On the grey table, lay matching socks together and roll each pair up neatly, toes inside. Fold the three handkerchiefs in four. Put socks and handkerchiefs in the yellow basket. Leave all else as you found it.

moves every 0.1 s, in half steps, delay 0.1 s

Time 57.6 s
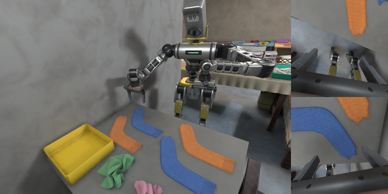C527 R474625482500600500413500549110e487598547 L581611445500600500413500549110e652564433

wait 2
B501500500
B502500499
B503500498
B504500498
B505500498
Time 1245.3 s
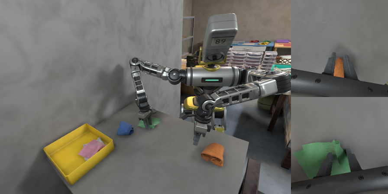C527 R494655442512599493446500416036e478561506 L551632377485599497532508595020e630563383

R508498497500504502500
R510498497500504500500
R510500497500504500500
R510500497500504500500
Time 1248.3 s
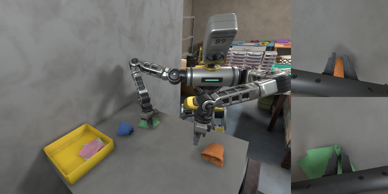C527 R497656442511599492442500418011e477562505 L551632377485599497532508595020e630563383

hold
R500500500500500500497
hold
hold
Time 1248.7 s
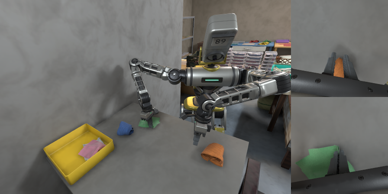C527 R497656442511599492442500418002e477562505 L551632377485599497532508595020e630563383

hold
hold
R500502500500500500507
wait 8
R500500500502500498500
R502498500504500496500
R502496500507500495500
R500496500511500493500
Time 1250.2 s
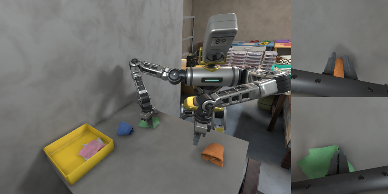C527 R498656442512599493442501418002e477563505 L551632377485599497532508595020e630563383

R500496500513498491500
R502496502513498489500
R502496502513498491500
R502498502513496491500
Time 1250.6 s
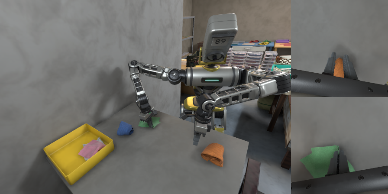C527 R498655442519598502443513418002e475566502 L551632377485599497532508595020e630563383

R502500502513494493500
R502500502513494493500
R504500504513496491500
R502500504511496491500
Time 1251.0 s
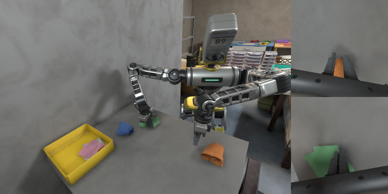C527 R498654442524596512447523418002e474570499 L551632377485599497532508595020e630563383

R504500504511494493500
R504500504513494493500
R505500507513494493500
R503500506511492493500
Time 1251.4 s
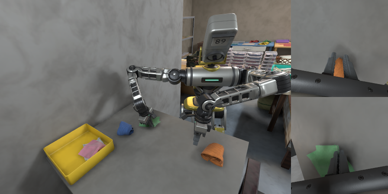C527 R499654443529593522452534419002e472573496 L551632377485599497532508595020e630563383

R505500509509490495500
R507500511508488497500
R507500509506490499500
R504500504502494498500
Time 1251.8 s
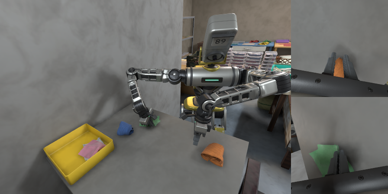C527 R500654445530590530459541418002e471577494 L551632377485599497532508595020e630563383

R502500502
hold
hold
hold
R498500496
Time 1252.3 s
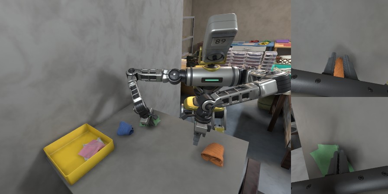C527 R501654446530590532462542418002e471577493 L551632377485599497532508595020e630563383

R497500490
R496500480498498502500
R493500471
R491498467498500502500
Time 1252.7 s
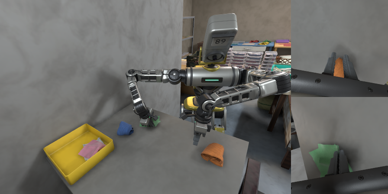C527 R500654443529590532462541417002e471579492 L551632377485599497532508595020e630563383

R493500467496500502500
R493500467
R493500465496500502500
R493500465496500502500
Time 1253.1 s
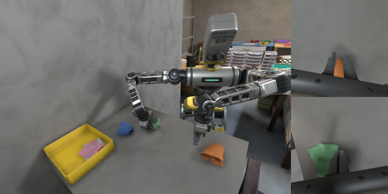C527 R498654435529591530462539416002e470583488 L551632377485599496532508595020e630563383

R493500467496502502500
R495500467496502502500
R495500467496504502500
R497500466498504502500
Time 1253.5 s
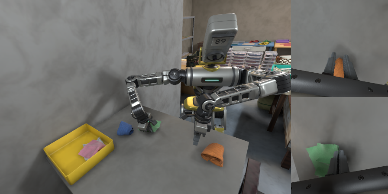C527 R497654429528592527461537416002e470588484 L551632377485599496532508595020e630563383

R497500466498504502500
R497500466496504502500
R497500466496504504500
R495500467496504504500
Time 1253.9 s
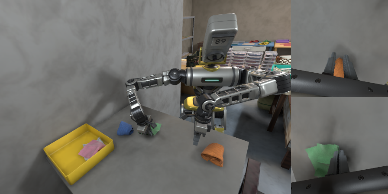C527 R497654422528593524458534416002e470592479 L551632377485599497532508595020e630563383

R495500467496504502500
R495500467496504502500
R495500465496504504500
R493502465496506504500
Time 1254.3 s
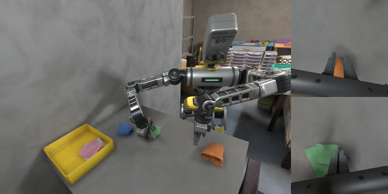C527 R495654414527594520454531417002e471595474 L551632377485599497532508595020e630563383

R493502467494506503500
R493502467494506503500
R493502469494506503500
R494502475496504502500
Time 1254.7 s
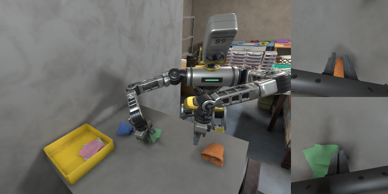C527 R494654407525596515450526418002e471598470 L551632377485599496532508595020e630563383

R495500485
R499500494498502500500
hold
R500500500
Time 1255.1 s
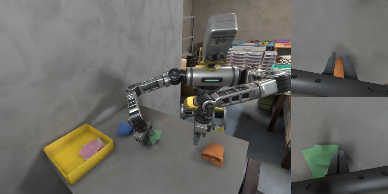C527 R493655404525596513448524418002e472599468 L551632377485599497532508595020e630563383

hold
R500500500500500500505
R500494498
R498488496496502500500
R497478492490504499500
R495468489486504499500
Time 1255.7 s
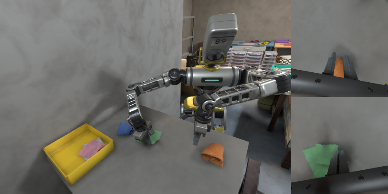C527 R493653403525596510447523418002e472598469 L551632377485599497532508595020e630563383

R495464485486506497500
R493464485486506497500
R495464485486504497500
R493464485488504495500
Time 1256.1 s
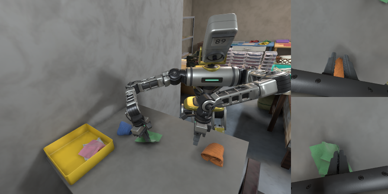C527 R492645400527596499445515418002e471595472 L551632377485599497532508595020e630563383

R494464483491504493500
R492464483490504495500
R492466483488504495500
R492466483489504493500
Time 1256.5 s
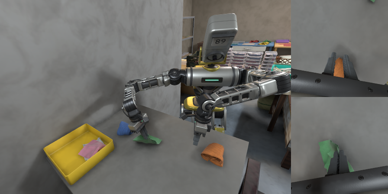C527 R491638397531595492443512419002e470593473 L551632377485599497532508595020e630563383

R492466483491502493500e498488500
R490466481490502495500
R490466481490504495500
R492468481490504495500
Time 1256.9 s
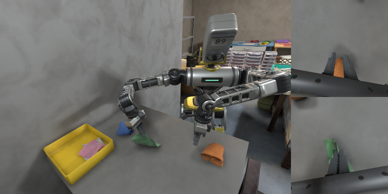C527 R488630393535592483441508419002e470591473 L551632377485599497532508595020e630563383

R492466481490502495500
R490466481492502495500
R490468481492502495500
R490468481492502497500
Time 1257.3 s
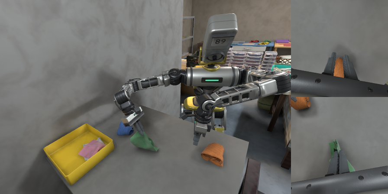C527 R486623389538590477440505420002e470591472 L551632377485599497532508595020e630563383

R490468481492502497500
R488468481492502497500
R488468481492504495500
R490470481492504495500
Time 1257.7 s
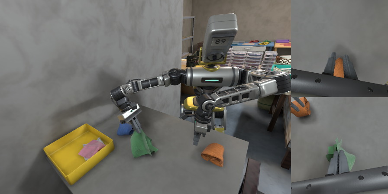C527 R484616385540587471439502421002e470591469 L551632377485599497532508595020e630563383

R491476485494502497500
R495486491496500500500
hold
R500498498
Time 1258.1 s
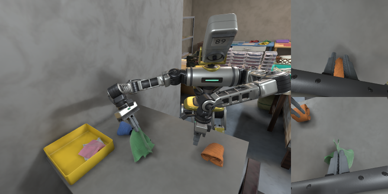C527 R482612382541585468438500421002e471590466 L551632377485599497532508595020e630563383

hold
R500500500
hold
hold
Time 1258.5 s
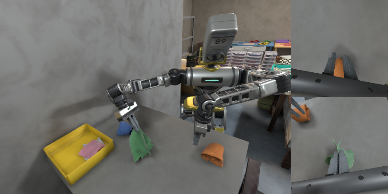C527 R483611382541585468438500422002e471590466 L551632377485599497532508595020e630563383

hold
hold
hold
hold
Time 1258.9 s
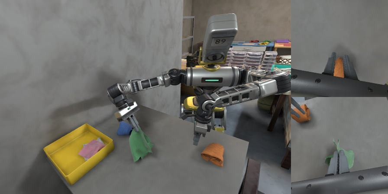C527 R483611382541585468438500422002e471590466 L551632377485599497532508595020e630563383

hold
hold
hold
hold
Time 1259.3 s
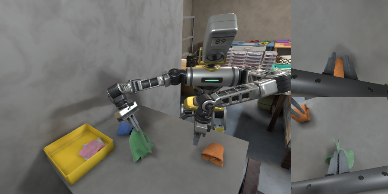C527 R483611382541585468438500422002e471590466 L551632377485599497532508595020e630563383

hold
L500500500502498504500
L498498500501498508500
L498496498503494514500
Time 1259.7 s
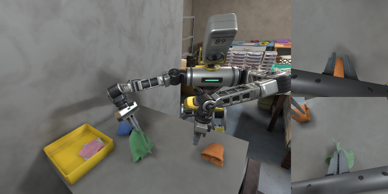C527 R482612382541585468438500422002e471590466 L551632377483598497531508595020e630563383

L496494498504492520500
L494494497506492523500
L494494499506492525500
L494494499506492525500
